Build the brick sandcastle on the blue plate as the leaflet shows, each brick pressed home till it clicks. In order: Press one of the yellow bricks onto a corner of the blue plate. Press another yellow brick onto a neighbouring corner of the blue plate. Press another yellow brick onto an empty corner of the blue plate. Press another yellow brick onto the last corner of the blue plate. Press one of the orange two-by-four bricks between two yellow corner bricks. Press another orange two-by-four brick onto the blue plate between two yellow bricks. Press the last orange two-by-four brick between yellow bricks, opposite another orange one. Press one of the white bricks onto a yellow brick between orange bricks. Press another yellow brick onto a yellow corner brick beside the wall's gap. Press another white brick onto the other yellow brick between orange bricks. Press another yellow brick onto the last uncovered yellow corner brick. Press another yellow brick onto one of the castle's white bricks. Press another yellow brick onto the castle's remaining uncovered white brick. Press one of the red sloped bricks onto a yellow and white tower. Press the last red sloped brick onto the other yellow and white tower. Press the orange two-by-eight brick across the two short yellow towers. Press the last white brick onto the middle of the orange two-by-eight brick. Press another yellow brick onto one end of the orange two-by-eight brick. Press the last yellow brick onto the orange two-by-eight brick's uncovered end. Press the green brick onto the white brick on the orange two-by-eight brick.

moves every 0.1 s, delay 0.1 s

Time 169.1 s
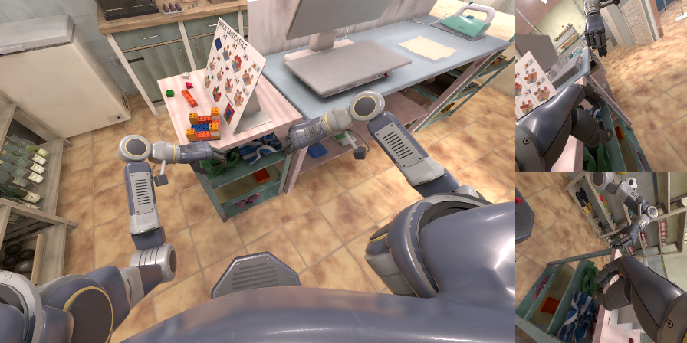C558 R529613345485590541406500466014t515532624i524561626m506561625r490540566l478539559e608591283 L461631332531595506416530456049t514485624i523422625m506422625r490460566l479461560e432627257

L501594448482503499500e526509458
L500591433481505500500e521506457
L499585421481506500500e516502457
L497576413481507500500
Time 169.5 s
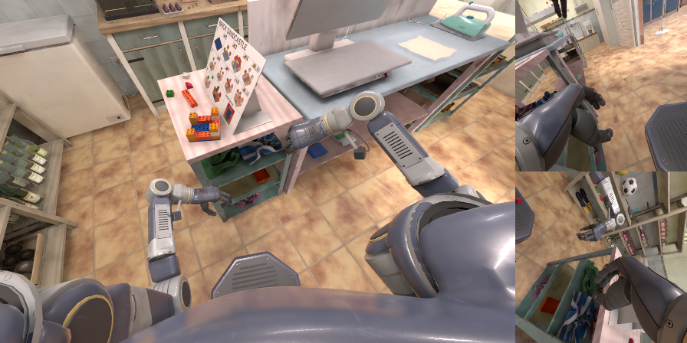C558 R529613345485590541406500466014t515532624i524561626m506561625r490540566l478539559e608591283 L462671306532592478414519454049t514485624i523422625m506422625r490460566l479461560e444632239

L494565408482507501500
L492553407483507501500e504495462
L490541410485507500500e499494465
L487530417487506500500e497493469
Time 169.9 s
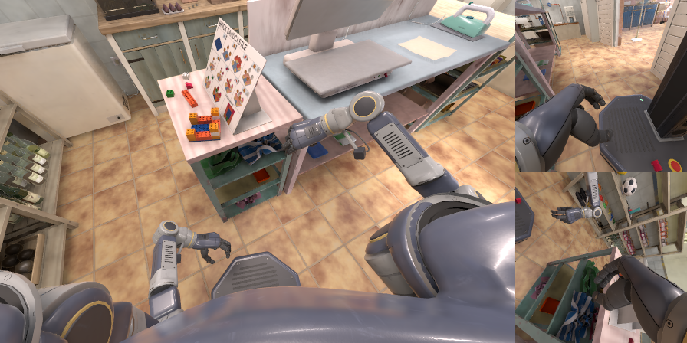C558 R529613345485590541406500466014t515532624i524561626m506561625r490540566l478539559e608591283 L460698265529582451409507459049t514485624i523422625m506422625r490460566l479461560e448630221

L487521426488505500500e497493474
L488514438490505500500e497494480
L490508451492504501500e497495484
L492505466495503501500e497495489
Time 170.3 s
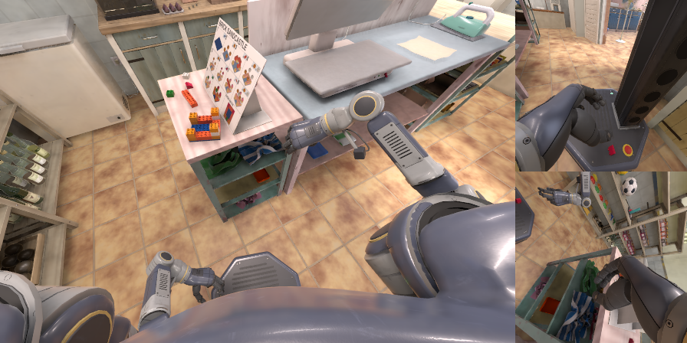C558 R529613346485590541406500466014t515532624i524561626m506561625r490540566l478539559e608591283 L454706234525573436406502465049t514485624i523422625m506422625r490460566l479461560e447627209

L495503480497502500500
L498501492
hold
hold
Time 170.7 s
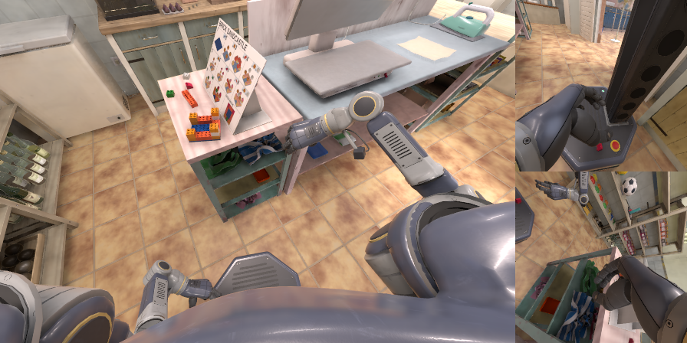C558 R529614346485590541406500466014t515532624i524561626m506561625r490540566l478539559e608591283 L453707226523570433405500467049t514485624i523422625m506422625r490460566l479461560e447626206

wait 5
R500500499 L500501500
R500503499e500504500 L500504500e500505500
R500508499e500510500 L499509500e500510499
R499513499e500514501 L499514499e500515499
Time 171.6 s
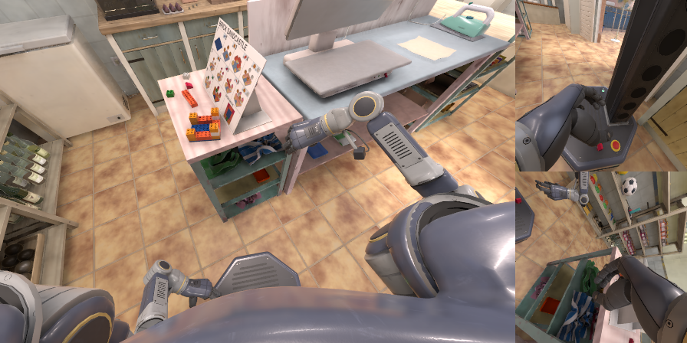C558 R529614346485590541406500466014t515532624i524561626m506561625r490540566l478539559e608591283 L453707227523570433405500467049t514485624i523422625m506422625r490460566l479461560e447626207

R499517499e500518500 L500518499e500518499
R500522499e500522499 L500522499e500521501
R500526499e499524498 L500526499e500522504
R500525499e499523498 L500525500e500522504
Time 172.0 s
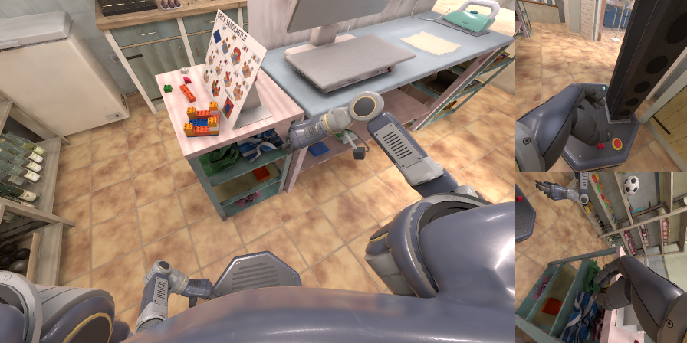C558 R529614346485590541406500466014t515532624i524561626m506561625r490540566l478539559e608592283 L453708227523570433405500467049t514485624i523422625m506422625r490460566l479461560e446626207

R500521499e500521499 L500522500e500521501
R500519499e500520500 L500520499e500520499
R500518499e500519501 L500518499e500520499
R499519499e500520500 L499519500e500520499
